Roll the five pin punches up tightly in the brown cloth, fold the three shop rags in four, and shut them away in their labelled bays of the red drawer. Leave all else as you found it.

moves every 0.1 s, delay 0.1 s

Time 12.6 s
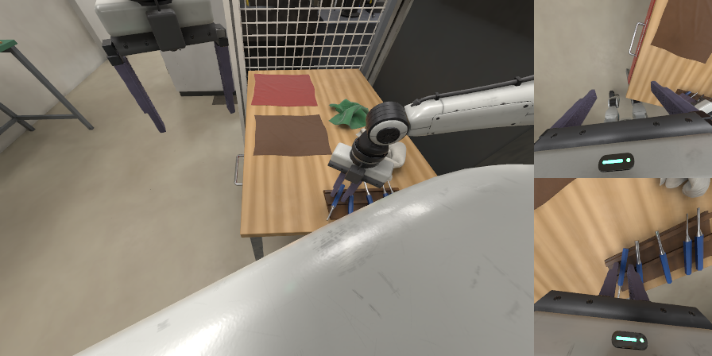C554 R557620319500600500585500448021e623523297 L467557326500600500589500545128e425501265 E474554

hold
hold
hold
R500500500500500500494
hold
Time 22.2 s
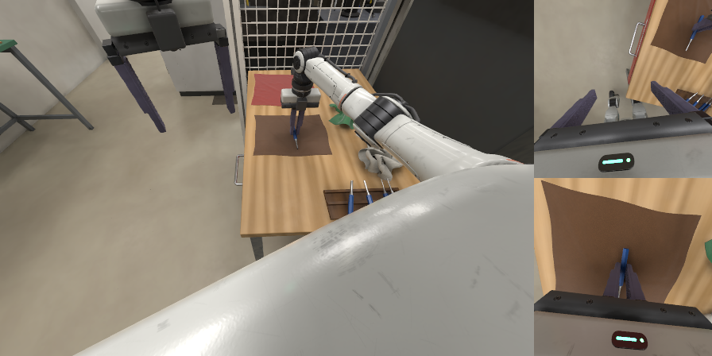C554 R530624395500600500600500506013e561559327 L467557326500600500589500545128e425501265 E474554

R500493499
R500489498
R500486498
R501487498
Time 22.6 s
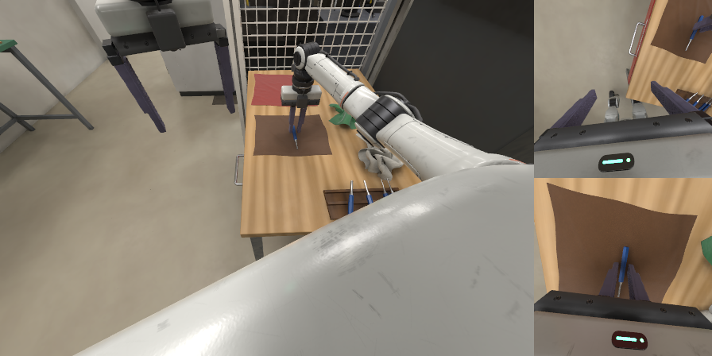C554 R530620395500600500600500505022e562559327 L467557326500600500589500545128e425501265 E474554

R500491499
R500497499
hold
hold
R507499484
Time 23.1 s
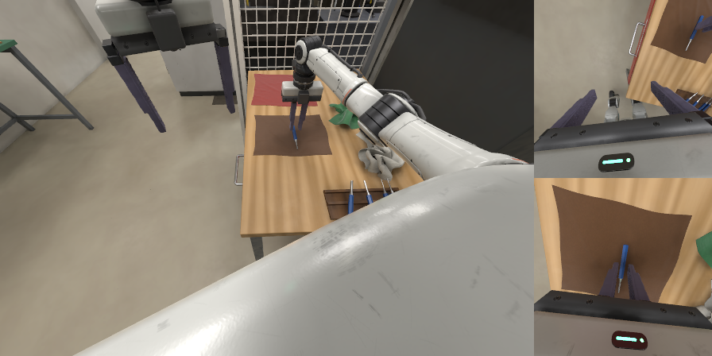C554 R530617394500600500600500505022e563558327 L467557326500600500589500545128e425501265 E474554

R514497467
R519497461
R518497461500500500503
R517497461e541505483
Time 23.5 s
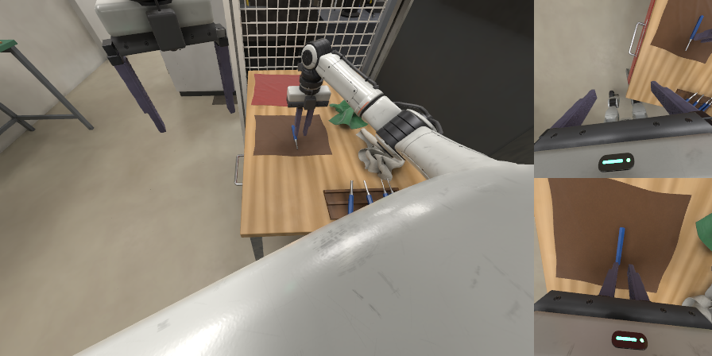C554 R535616383500600501600500505022e577565323 L467557326500600500589500545128e425501265 E474554

R517497460e543495483
R518498459498502503500e544494479
R518499458498505506503
R518499458498506507503
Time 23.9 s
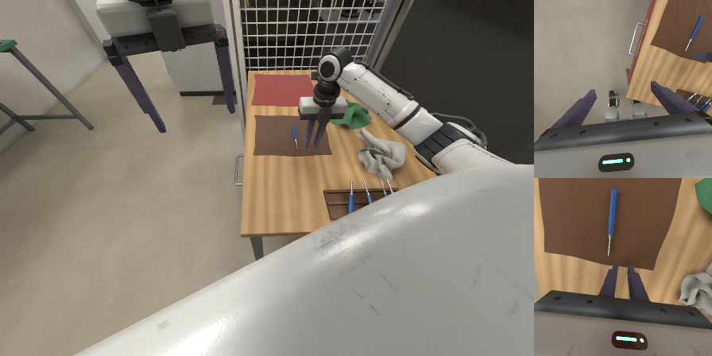C554 R543615366498600502600502504022e596566314 L467557326500600500589500545128e425502265 E474554

R518499458498506507503
R518499458499507507500
R518499459499507507500
R515499464499505506500
